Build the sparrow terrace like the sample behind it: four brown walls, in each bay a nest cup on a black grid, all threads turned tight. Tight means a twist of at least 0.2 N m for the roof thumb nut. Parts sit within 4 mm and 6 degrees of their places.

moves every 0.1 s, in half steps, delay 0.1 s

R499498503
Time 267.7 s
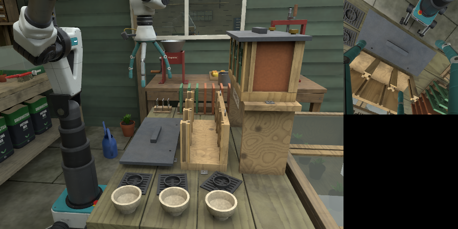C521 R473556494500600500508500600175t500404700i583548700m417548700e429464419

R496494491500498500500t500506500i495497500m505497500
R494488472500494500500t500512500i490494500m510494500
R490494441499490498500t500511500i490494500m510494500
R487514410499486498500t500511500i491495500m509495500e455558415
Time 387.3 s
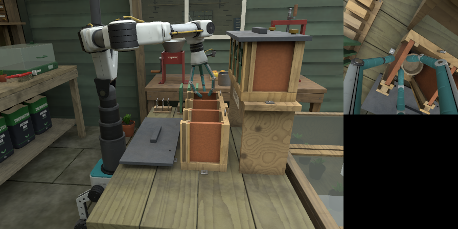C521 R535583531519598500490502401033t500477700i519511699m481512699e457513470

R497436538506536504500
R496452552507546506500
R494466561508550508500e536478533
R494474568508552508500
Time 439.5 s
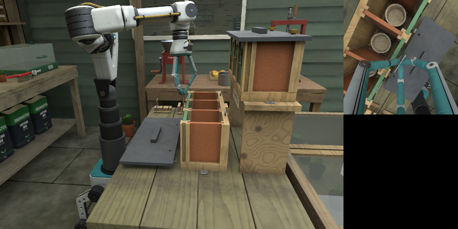C521 R508570489503598483401505510000t500492699i503503699m496502699e428502459

hold
R506504504
R511512506498498501500
R513516505
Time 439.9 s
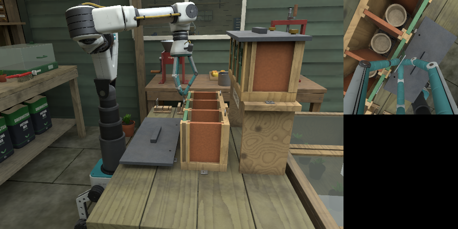C521 R508571489503598482401505510000t500492699i503503699m496502699e428502459

R509518505
R503516503500498500500
R499516503
R498512505504500500500
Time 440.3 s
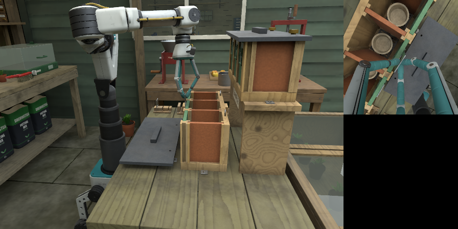C521 R510574490503598482400504509000t500492699i503503699m496502699e430502459

R499508509506500499500
R499506503514500498500
R498506494519500498500
R495508489522500499500
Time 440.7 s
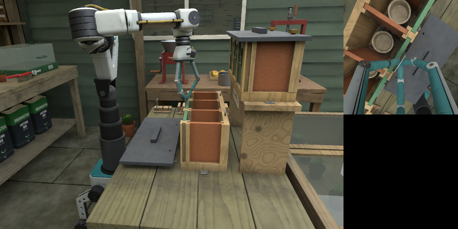C521 R510576491503599486400504509000t500492699i503503699m496502699e430504459

R497508488518500501500
hold
R499500498506500499500
hold
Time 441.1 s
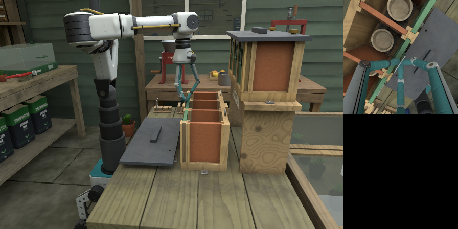C521 R510577489502600495400503509000t500492699i503503699m496502699e426507457

hold
R499498503500500500500
hold
hold
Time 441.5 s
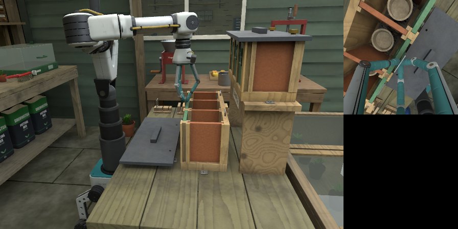C521 R510578489503600496400503509000t500492699i503503699m496502699e426507457

R498500501505500502500
R498504496512500503500
R499506494517500504500
R501508491517500504500t500511496i486491493m515491493
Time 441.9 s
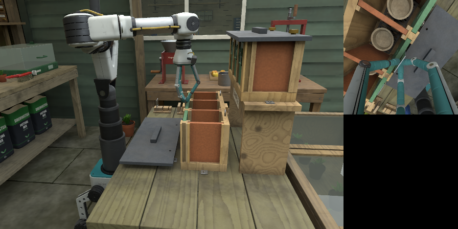C521 R510578489501600499400501509000t500492699i503503699m496502699e426507457

R500506496t500504499i495497498m505497498
R499504498t500499500i501500500m499500500
Rt500499500i501501500m499501500
R496500502t500499500i501501500m499501500
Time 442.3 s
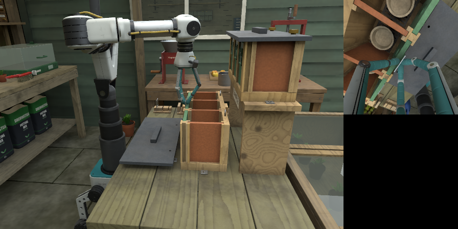C521 R510579488500600506400499509002t500490699i505504699m494503700e425509457

Rt500498500i502501500m498501500
Rt500494500i506503500m494503500
Rt500486500i511506500m489506500
Rt500486500
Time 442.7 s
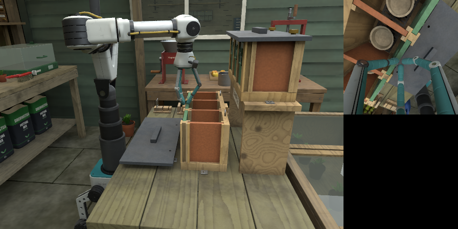C521 R510580488500600506400500509012t500486699i509506699m490506700e425509457

hold
R499494503t500501501
R497476508t500505501i501500501
R493456518
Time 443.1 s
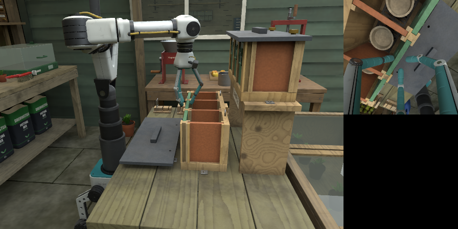C521 R510580488500600506400499509030t500476699i517510699m482510700e425509457

R480448554i501500500
R467454590e503484503
R456470621498500501500e509478505
R451486634
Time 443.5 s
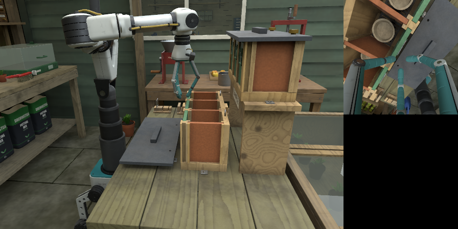C521 R507573496500600506400500509028t500480700i518510699m482510700e425507457

R449500639498500501500
R449508639498500501500
R447512640
R448516642
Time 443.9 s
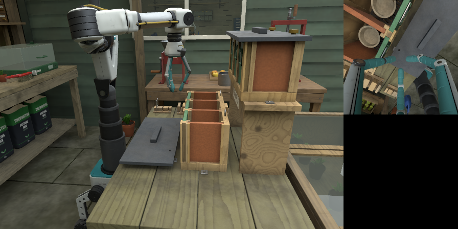C521 R500573517500600504400500510029t500480700i518511699m482510700e430503459

R448520642500500500500e563474530
R449522639498500501500e572466537
R449526639e583466547
R448528638498502501500e589464555
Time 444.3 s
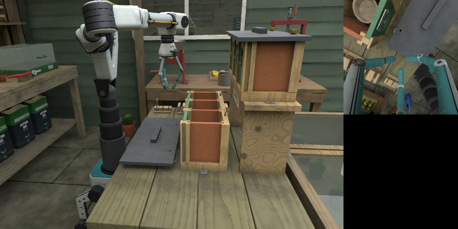C521 R492576539500600503400500510029t500480700i518511699m482510700e440499464

R450532637
R450534637
R450538637500500500500
R449542635500500500500e608480606
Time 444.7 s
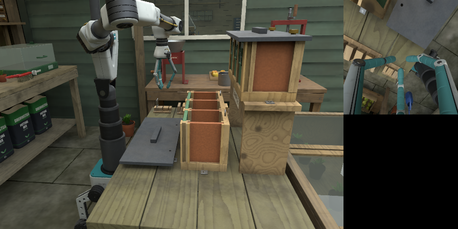C521 R484582560500600501401500510029t500480700i518511699m482510700e456493475

R450546632
R451552630498500501500
R454562622
R458572610
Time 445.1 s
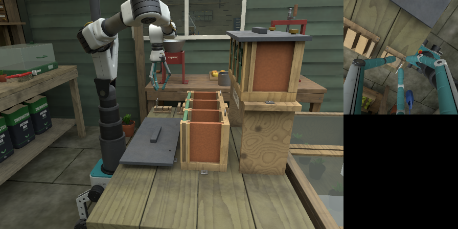C521 R477589580500600500401500510029t500480700i518511699m482510700e475489494

R468574579
R480566545e539528560
R491546519e518524527
R496524506
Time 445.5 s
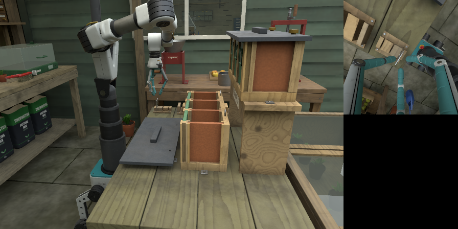C521 R473600592500600500401500510029t500480700i518511699m482510700e487493512

hold
hold
hold
hold
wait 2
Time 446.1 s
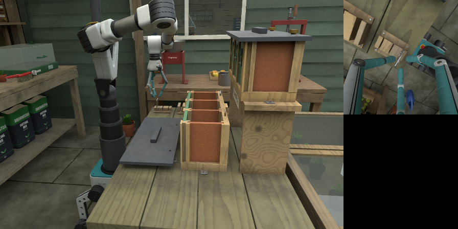C521 R473603593500600500401500510029t500480700i518511699m482510700e488495513

hold
R501498502
hold
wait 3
R494516502
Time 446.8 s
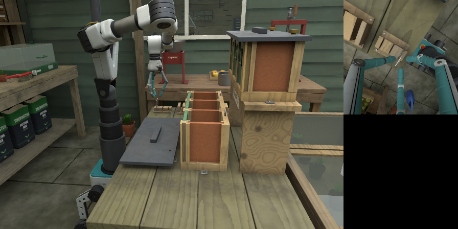C521 R473603593500600500401500510029t500480700i518511699m482510700e488495513

R494534502
R493548503
R495550504499502498500
R497536503
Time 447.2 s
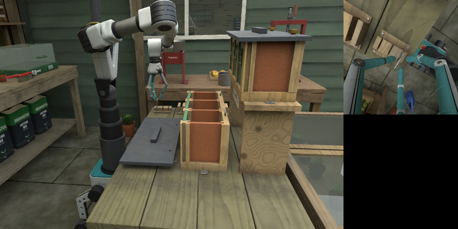C521 R472608593500600500401500510029t500480700i518511699m482510700e489497514

R497520503
R498506501500500500500
R498502501t500503500i498499500m503498500
Rt500506500i496497500m505497500
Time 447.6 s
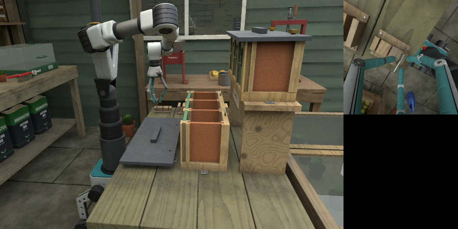C521 R472611593500600500401500511028t500480700i518511699m482510700e491500515

hold
Rt500506500i496497500m505497500
Rt500506500i496498500m505497500
Rt500506500i496498500m505497500
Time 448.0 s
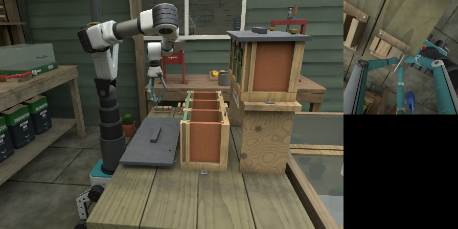C521 R472611593500600500401500511014t500488700i513507699m489507700e490500515

Rt500506500i496498500m505497500
Rt500506500i496498500m505497500
Rt500500499i496497500m500499499
Ri495497500
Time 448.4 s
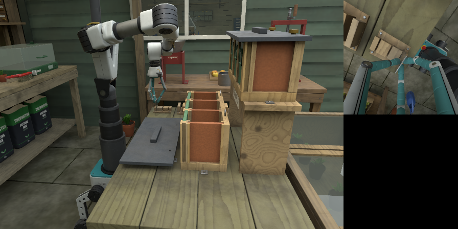C521 R472611593500600500401500511005t500493701i508506700m493505700e490500515

Rt500500499i495496499
Rt500505499m504497499
Rt500512496i491494495m512493495
Rt500517493i484490491m518489491
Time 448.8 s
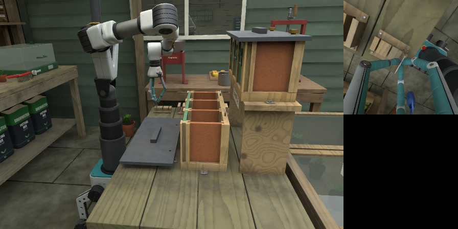C521 R472611593500600500401500511002t500492700i505504700m494504699e490500515

Rt500517493i482488490m518488491
Ri482488490m519488491
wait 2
R497478503
R498458501
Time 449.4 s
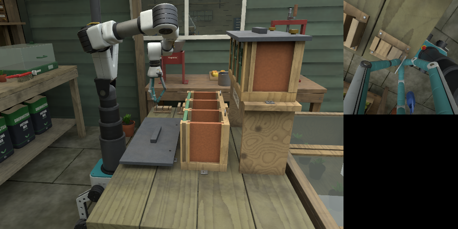C521 R472611593500600500401500511000t500494699i504504699m496504698e490500515

R499436498e479456476
R502426488498500501500e472454466
R509418459497500499500e454452437
R516418426496500500500e433458400
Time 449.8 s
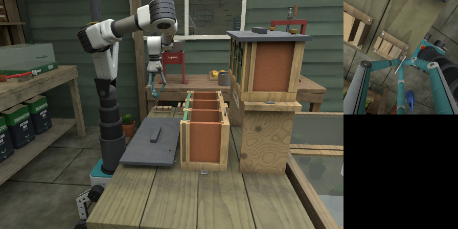C521 R473602592500600500401500511000t500494699i504504699m496504698e488495513

R520420395496500500500
R523426375494500501500
R526434367494500501500
R527440364493500499500
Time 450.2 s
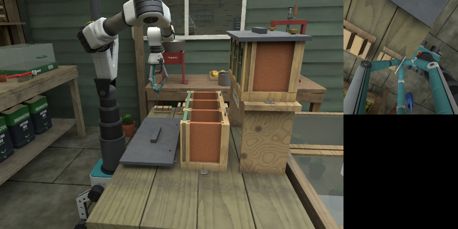C521 R476590575501600498401501511000t500494699i504504699m496504698e477489496

R529444364493500499500e374512378
R529446364493500499500e370514390
R528448362493500499500
R527450360493500499500
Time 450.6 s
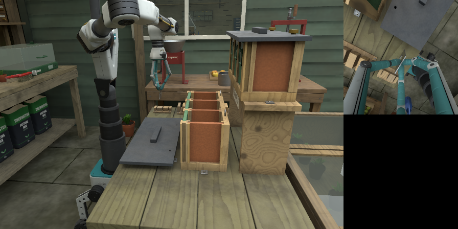C521 R481582553501600495401502511000t500494699i504504699m496504698e457490476

R529454359493500499500
R529456359493500499500
R529458359493500499500e395542449
R529458359493500499500e404540458
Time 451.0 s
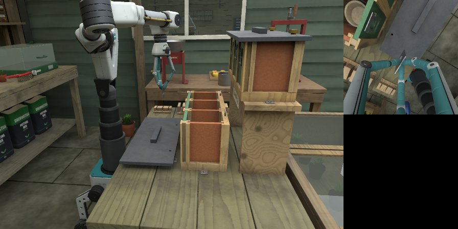C521 R486575531502600492401503511000t500494699i504504699m496504698e438496464

R530460357491500499500e413538465
R530462357e423538472
R530464357493500499500
R530466357493500499500
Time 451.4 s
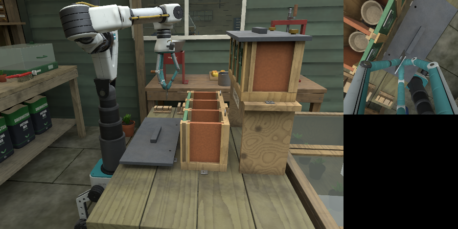C521 R491569508502599489401503511000t500494699i504504699m496504698e425502458

R529470355493500499500
R529472355491500499500
R528478353491500499500
R529484355
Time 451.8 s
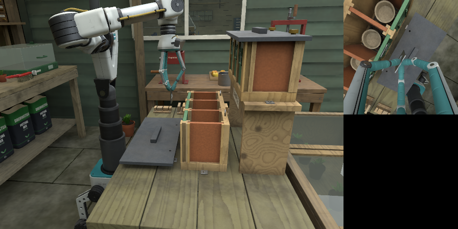C521 R496564484502599486401504511000t500494699i504504699m496504698e417507455

R529500364493500499500
R526518378492500497500
R527534415e493508499
R524540450e504502500
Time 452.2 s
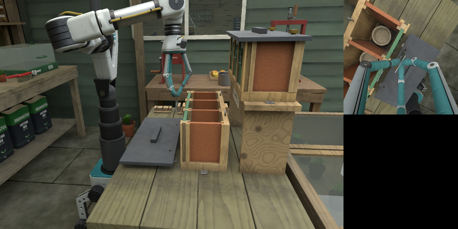C521 R501565463503599484401505511000t500494699i504504699m496504698e414509455

R518530481e507496501
hold
hold
R499498503
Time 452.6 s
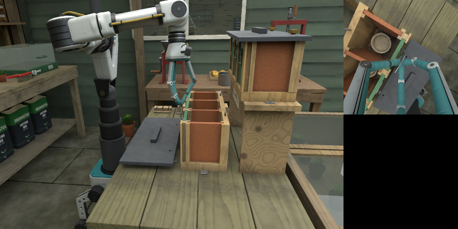C521 R504570458503598482401505510000t500494699i504504699m496504698e415509455

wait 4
R497494503
hold
hold
hold
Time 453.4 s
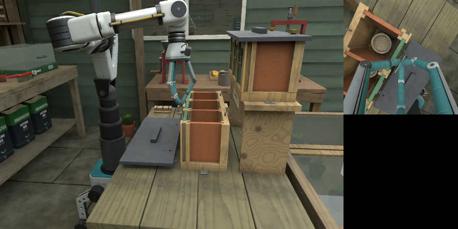C521 R504570458503598482401505510000t500494699i504504699m496504698e415509455

hold
R501492506494500501500
R501490508488502503500
R508494508488502503500
R513504505
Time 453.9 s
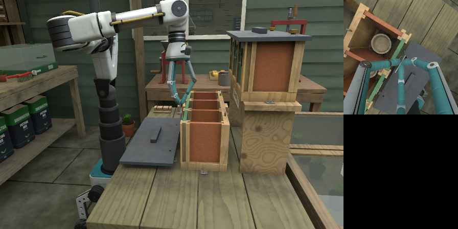C521 R504570458503598480401505510000t500494699i504504699m496504698e415508455

R514512503
R509516501
R503518501
R501516502
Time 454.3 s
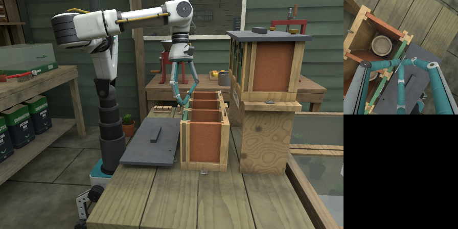C521 R506571458502597477401504511000t500494699i504504699m496504698e418507456

R498512505502500499500
R499508507506500499500
R497506503514500498500
R498506494521500498500
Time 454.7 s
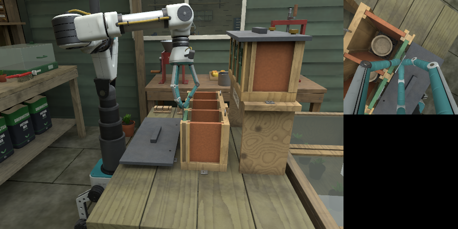C521 R507574459502597477401504511000t500494699i504504699m496504698e418508456

R497508488521500498500
R497506488517500499500
R499504492
R499500498505500502500
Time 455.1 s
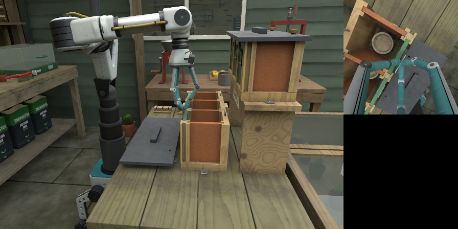C521 R507575458503599488401504512000t500494699i504504699m496504698e416510455

hold
hold
hold
hold
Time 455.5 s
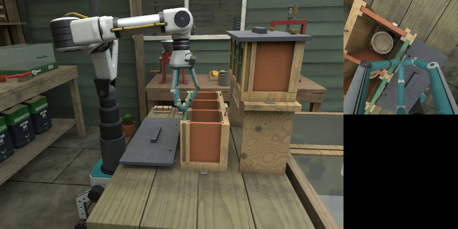C521 R507576457502599490401503512000t500494699i504504699m496504698e417510455

R498504501502500499500
R499510498504500500500
R498516496506500499500
R498516496t500512496i486491494m513491494
